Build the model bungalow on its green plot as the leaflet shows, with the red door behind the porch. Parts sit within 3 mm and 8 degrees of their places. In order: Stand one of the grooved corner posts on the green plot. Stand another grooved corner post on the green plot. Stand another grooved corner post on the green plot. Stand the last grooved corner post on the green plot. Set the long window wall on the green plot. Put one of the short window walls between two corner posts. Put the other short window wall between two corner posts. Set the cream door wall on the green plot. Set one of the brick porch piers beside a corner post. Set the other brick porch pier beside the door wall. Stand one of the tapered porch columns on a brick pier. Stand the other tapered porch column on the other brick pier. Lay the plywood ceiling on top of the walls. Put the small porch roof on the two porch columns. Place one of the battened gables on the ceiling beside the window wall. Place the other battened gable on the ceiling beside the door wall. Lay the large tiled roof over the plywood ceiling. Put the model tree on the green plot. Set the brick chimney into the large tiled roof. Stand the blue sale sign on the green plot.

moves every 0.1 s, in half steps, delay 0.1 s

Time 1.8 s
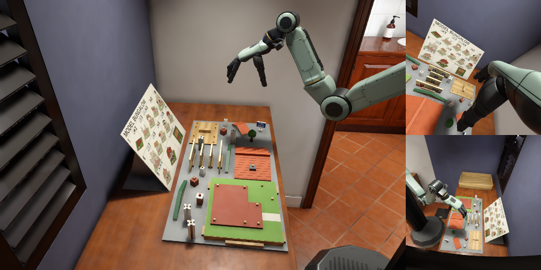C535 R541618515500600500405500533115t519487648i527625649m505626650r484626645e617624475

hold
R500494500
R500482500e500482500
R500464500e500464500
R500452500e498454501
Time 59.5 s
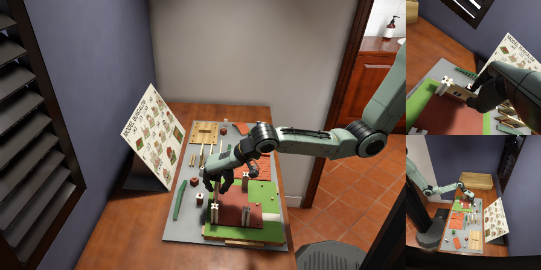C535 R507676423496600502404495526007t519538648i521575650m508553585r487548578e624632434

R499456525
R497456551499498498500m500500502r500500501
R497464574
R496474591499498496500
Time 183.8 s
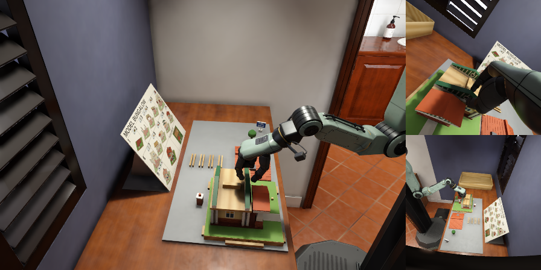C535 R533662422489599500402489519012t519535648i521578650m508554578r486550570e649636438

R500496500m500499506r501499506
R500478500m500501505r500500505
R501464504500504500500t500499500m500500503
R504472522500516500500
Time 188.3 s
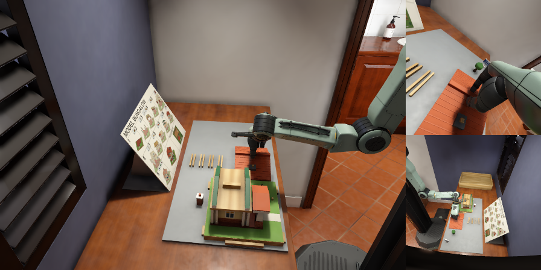C535 R548686485501600506517494598004t519540648i521573650m508553590r487549580e632634441

Rt500503500i500498500
Rt500502499i500498499
Rt501509497i502491497m500500497r500500498
R500498500t502515495i503484495m500499496r500500496
R500480500t502517494i503483494
R500456500m500500496r500500496
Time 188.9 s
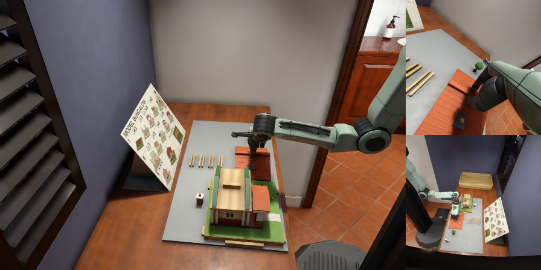C535 R548686485501600506517494598000t520542648i522571650m508553588r487549578e632634441

R500434500t502518494i502484494m500500496r500500497
R499422498500496500500m500500496r500500497
R495420491500486500500m500500496r500501497
R492424481499476498500
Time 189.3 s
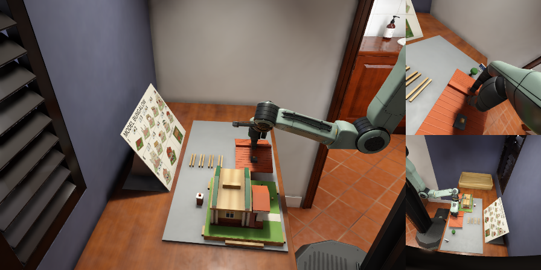C535 R548672485500600506515494599000t520543648i522570650m508552583r487549573e632634441

R491438476499468498500m500500496r500501497
R489452476500464500500
R488460474500462500500m500500497r500501497
R490464474500462500500
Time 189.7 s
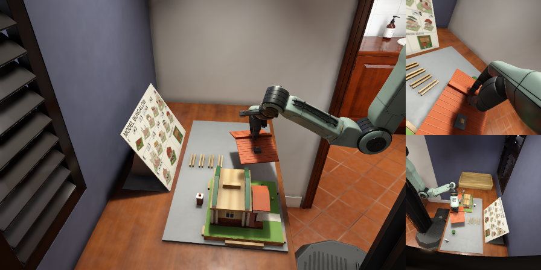C535 R546658480499600506493494600000t519543648i522570650m508553579r487550570e633635440

R490470474500464500500m500501498r500501498
R488474474500464500500
R488478474501462502500
R490480474498462501500
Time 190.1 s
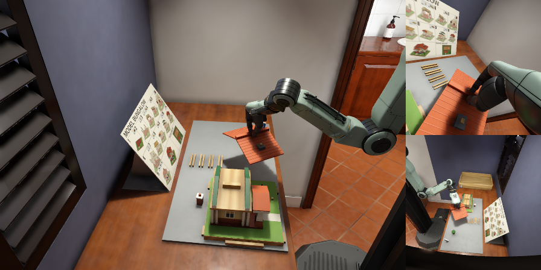C535 R543651474498600506464494593000t519543648i522570650m508553576r487551568e636635440

R490482474498464501500
R489484476501464502500
R489488476501462502500
R490490474498462501500
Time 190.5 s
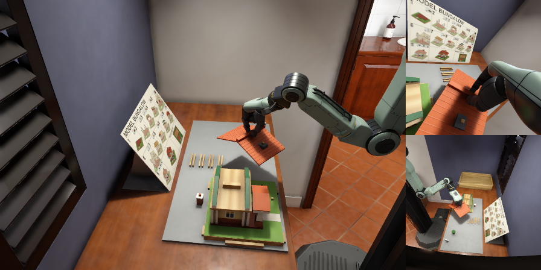C535 R541647469496600505439493579000t519543648i522570650m508554576r487551567e639636440

R490490474498464501500
R488488474500464500500
R488488474500464500500
R488488474499462502500
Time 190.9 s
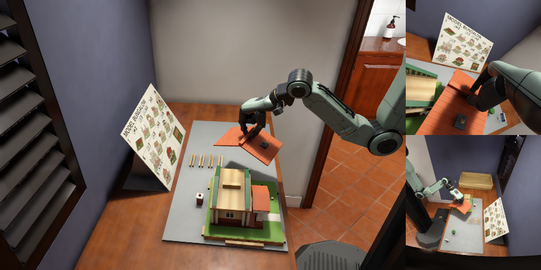C535 R538645463495600504419494559000t519543648i522570650m508554576r487551567e641636440

R489488476499462502500
R491488476500464500500
R490488474500464500500
R488490474498462501500
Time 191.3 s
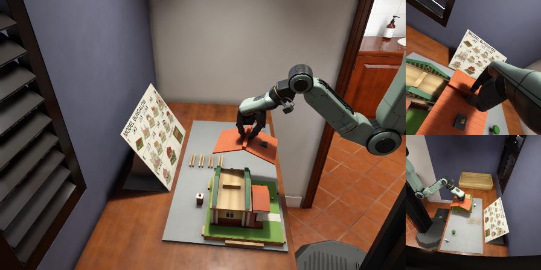C535 R536643457493600503406493533000t519543648i522570650m508554576r487551567e640636440

R489490476498462501500
R489490476498464501500
R488490474498464501500
R488492474500462500500
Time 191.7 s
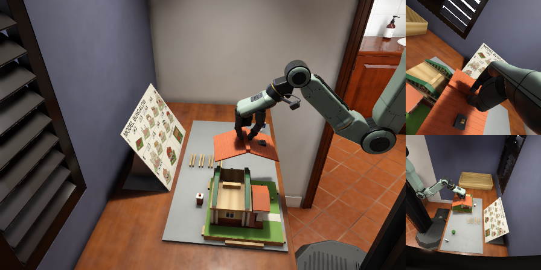C535 R533641451493600500400493505000t519543648i522570650m508554576r487551567e637635442

R489494476500462500500
R489496476498464501500
R490498474498464501500
R488498474500464500500
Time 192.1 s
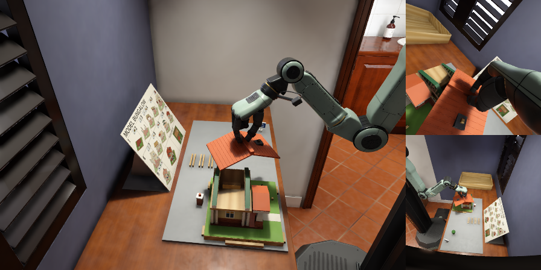C535 R530640445493600498403493476000t519543648i522570650m508554576r487551567e631634443

R488498474500464500500
R488500474498462501500
R489504476498462501500
R489504476498464501500
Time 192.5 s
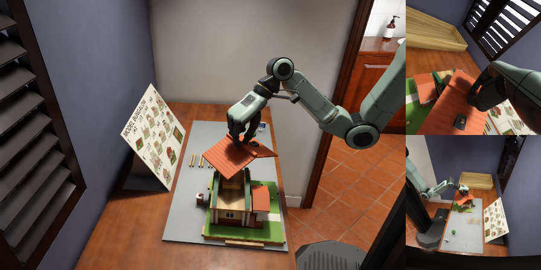C535 R528640439493600496414492449000t519543648i522570650m508554576r487551567e625632445

R488504474498464499500
R488506474499462498500
R488508474500462500500
R488510474498464501500
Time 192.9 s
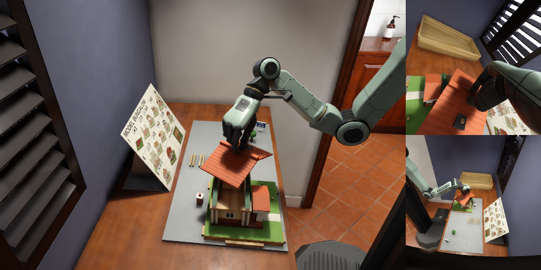C535 R525641434495600494432493427000t519543648i522570650m508554576r487551567e617630447

R489510476498464501500
R489510476500464500500
R488510474500464500500
R488510474498464501500
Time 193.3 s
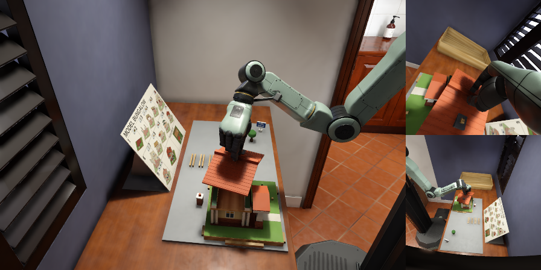C535 R523644428497600493456492411000t519543648i522570650m508554576r487551567e609627447

R489518476498466501500
R492528480500470500500
R497534489500482500500
R499534496t504518494r500501500
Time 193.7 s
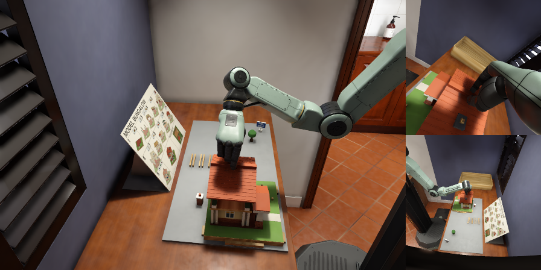C535 R520648423499600492480492402000t519543648i522570650m508554576r487551567e602623446

R500520500
R500504500500500500500
hold
hold
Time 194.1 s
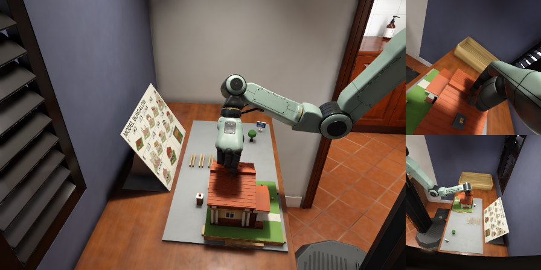C535 R520653422499600491483491402000t520543648i522570650m508554576r487552567e602623446

hold
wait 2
R500500500502500501500
R499502498507498502500
R499504498506498500500
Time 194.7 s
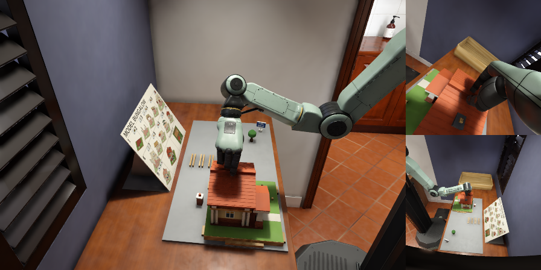C535 R520653422499600492483492402000t520543648i522570650m508554576r487552567e602623446

R499504498
R500506500
R501508502
R501508502
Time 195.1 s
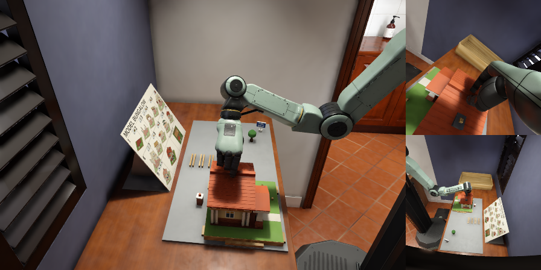C535 R520654422499600495484495401000t520543648i522570650m508554576r487552567e602623445

R500508500
R500508500
R500508500
R500506500
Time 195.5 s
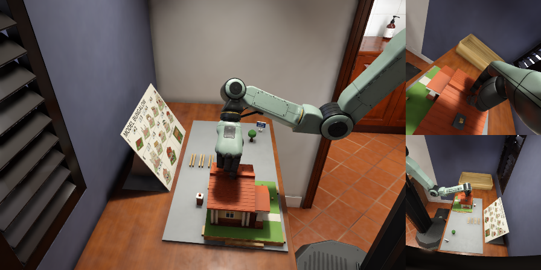C535 R520656422499600495484495401000t520543648i522570650m508554576r487552567e602623445

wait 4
Rt502518494
hold
hold
Rt501509497i501492497
R500500500t501500500i500499500
R500498500t500499500i500501500
hold
R500500500t500499500i500501500
hold
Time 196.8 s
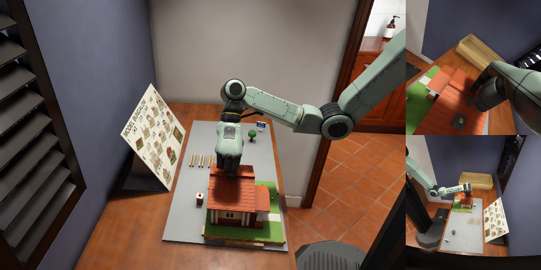C535 R520657422499600495484495401003t520540648i521572650m508554576r487552567e602623445

Rt500495500i499505500m500500501r500500501
Rt500493500i499507500m500498504r500498505
Ri499506500m500499509r500499506
Rm500501506r500499506
R500496500m500500504r500499506
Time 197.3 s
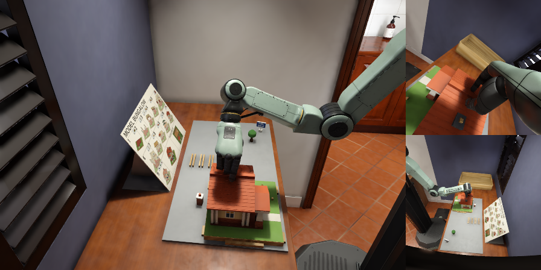C535 R520657422499600495484495401012t520534648i520579650m508552582r487550572e602623445

R500480500m500500503r500498505
R502464506501500502500t500498500i500502500m500500503r500498505
R511466528501502504500t499494500i499505500m500500503
R519478557502504506500t500491501i499508500m500500503
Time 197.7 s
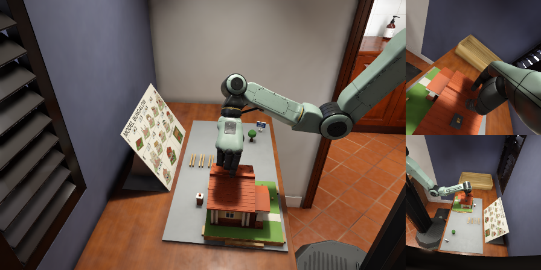C535 R520652423497600495484495401015t520533648i520581650m508553586r487548579e602623446

R528496579503506510500t500489501i499510500m500500503
R534510592503506510500t500492500
R535518596503506510500i500504500
R533522595503506511500
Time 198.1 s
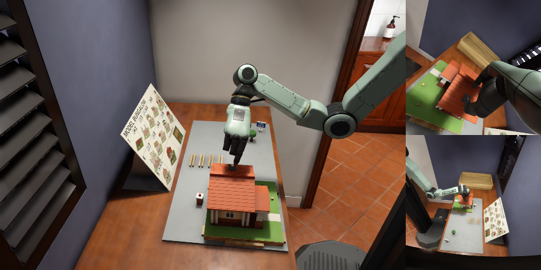C535 R526651441490599497480495402031t519522649i519591650m508553589r487548580e608626451

R533524595505506511500
R533522595505508511500
R535522594505508511500
R535522594505506509500
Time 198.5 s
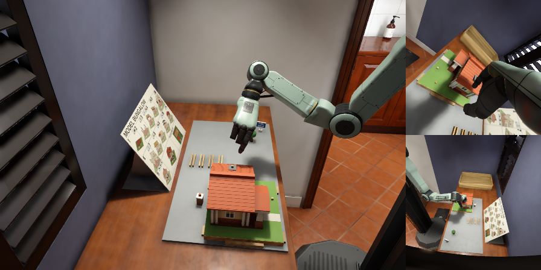C535 R533656463481598500475495403032t519521648i520591650m508553589r487548580e618629456

R533522595505506509500
R533522595505506511500
R533524595505506511500
R533522595505508511500
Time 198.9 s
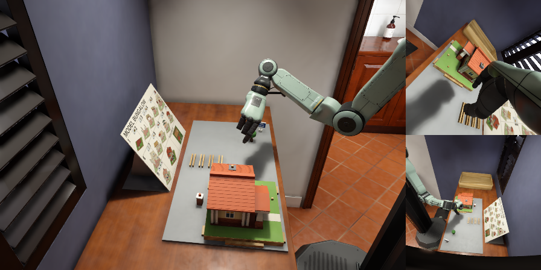C535 R540661484473596504471495404032t519521648i520591650m508553589r487548580e624630460

R533522595505508511500
R533522596507506510500
R533522595507506508500
R532522593505508509500
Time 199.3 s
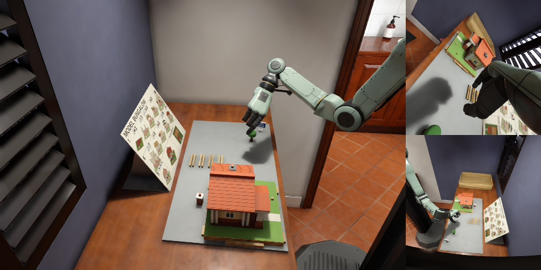C535 R548666505465593509466496406032t519521648i520591650m508553589r487548580e628630466

R530520587505508509500
R527520575505506509500
R517524549
R509528522502502501500
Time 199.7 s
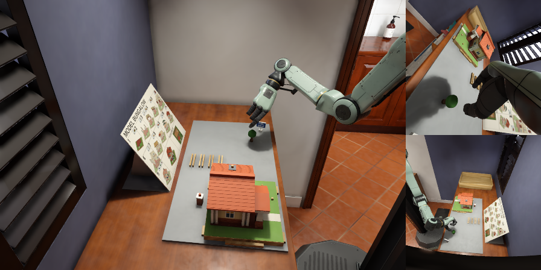C535 R554670523458590512462495408032t519521648i520591650m508553589r487548580e630628473

R502518508
hold
hold
R500500500
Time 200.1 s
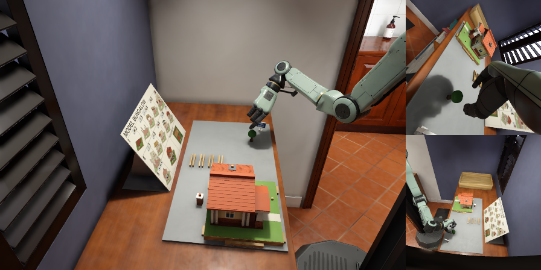C535 R554674525458590513462496408032t519521648i520591650m508553589r487548580e630627475

hold
hold
hold
R498514499
R498532501
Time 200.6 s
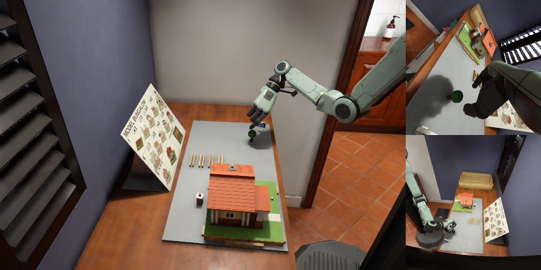C535 R555674525459590513462496408032t519521648i520591650m508553589r487548580e630627474

R500542500501500502500
R500546500
R500544500
R500536500t500503500i500498500
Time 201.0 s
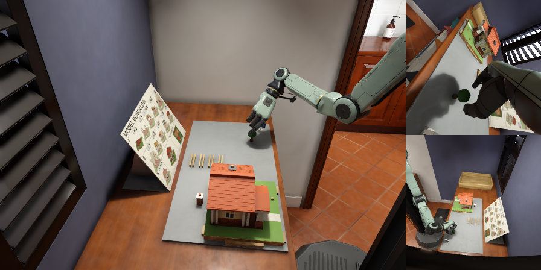C535 R554682525458590513462496408032t519521648i520591650m508553589r487548580e630628474

R500522500t500506500i500495500
R502508499i500495500
Rt500504500i500495500
R500500500t500503500i500495500
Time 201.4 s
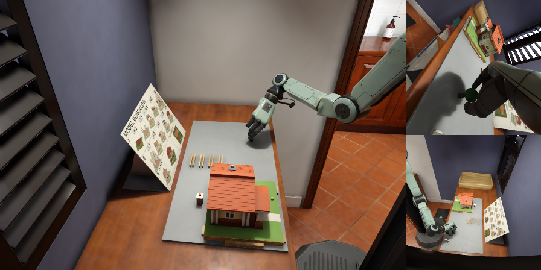C535 R554688525458590513462496408025t519526648i520587650m508553589r487548580e630627475

Rt500503500i500495500
Rt500503500i500494500
Rt500504500i501494500
Rt500499500i500498500
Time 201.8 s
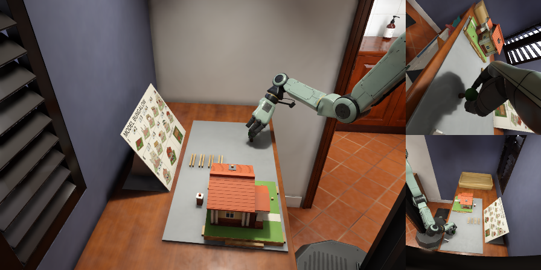C535 R554688525458590513462496408020t519528649i520582650m508553589r487548580e630627475

Rt501505499i501494498m500500499r500500499
Rt501511498i502488497m500500496r500500496
Rt501516496i502486496
Rm500500496r500500496
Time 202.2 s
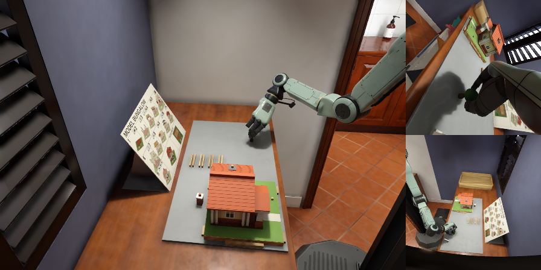C535 R554688525458590514462496408019t520528649i520580650m508553588r487548578e630627475

R500496500t501516496i502486496m500500496r500500497
R500480500m500500496r500500497
R501464496m500500496r500500497
R501462475500498500500m500500496r500501497
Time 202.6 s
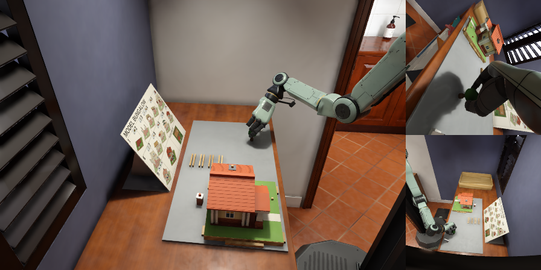C535 R554686525458590514461496408017t519530648i521580650m508553582r487548574e630627474

R498468452500496500500
R498476425499492498500t502515497m500500497r500501497
R497484407500490500500
R497490401498490501500m500501498r500501498
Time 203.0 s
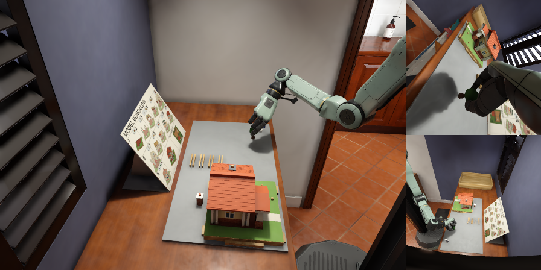C535 R554679515458590513464496407017t519530648i521580650m508553578r487549571e633630467

R499494400498490501500
R499496400498490501500m500501499r500502499
R497496401498488501500
R497496401498488501500
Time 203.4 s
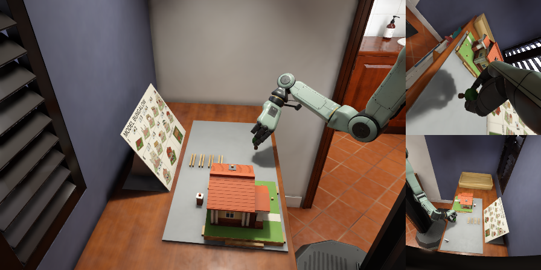C535 R554677493457590510471497404018t520530648i521579650m508554576r487550568e638634454

R497496401498490501500
R499496400498490501500
R499496400498490501500
R497496401498490501500
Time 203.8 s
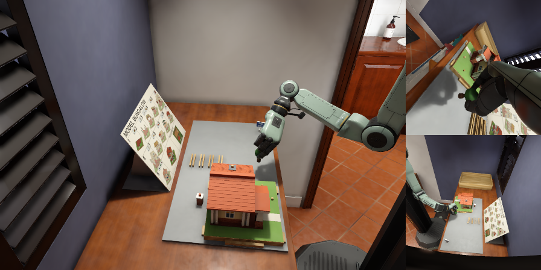C535 R553676470457590506479497402018t520530648i521579650m508554576r487552568e645636444

R498496404498490501500
R498496417498490501500
R498500432496492501500
R498512459
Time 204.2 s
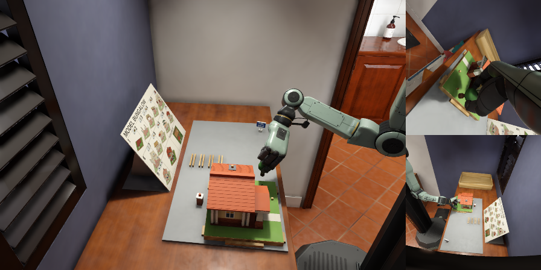C535 R553675450457590503486497401018t520530648i521579650m508554576r487552568e651636439

R499522484499498502500
R499516496
hold
hold
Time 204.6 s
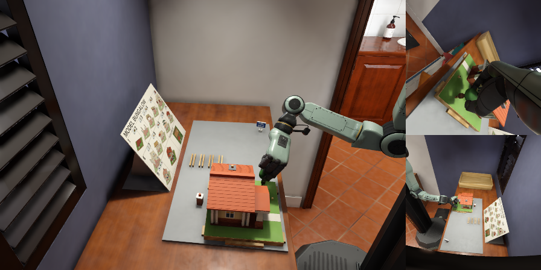C535 R552678444456590502488496401018t520530648i521579650m508554576r487552568e654636438

hold
hold
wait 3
R499502502504498499500
R499504502
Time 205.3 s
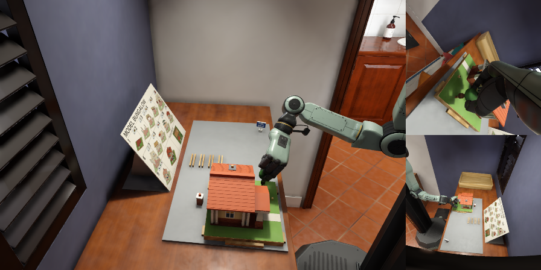C535 R552678444456590502488496401018t520530648i521579650m508554576r487552568e654636438

R501508502
R501510502
R500510500
R500510500
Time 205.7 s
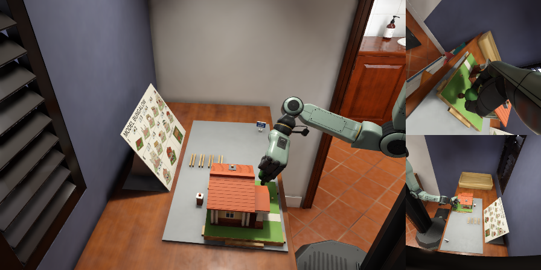C535 R552680444456590503489498401018t520530648i521579650m508554576r487552568e653636438

R500510500
R500510500
R500508500
R500506500
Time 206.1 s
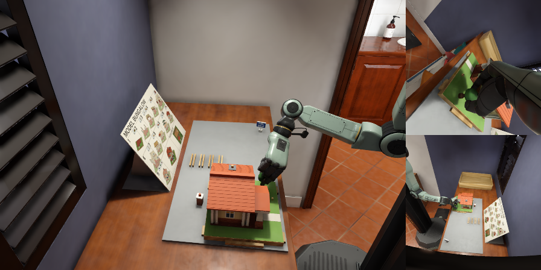C535 R552682444456590503489498401018t520530648i521579650m508554576r487552568e653636438

Rt503516497i502486497r500500499
hold
hold
hold
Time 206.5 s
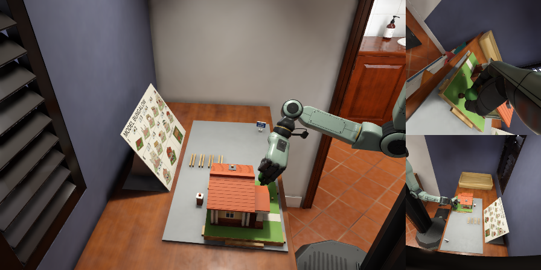C535 R552682444456590503489498401018t520530649i520580650m508554576r487552567e654636438

hold
Rt501508498i501493498
R500500500t500499500i500499500
Ri500501500
hold
Rt500499500i500501500
Ri500501500
Rt500495500i499505500m500500501r500500501
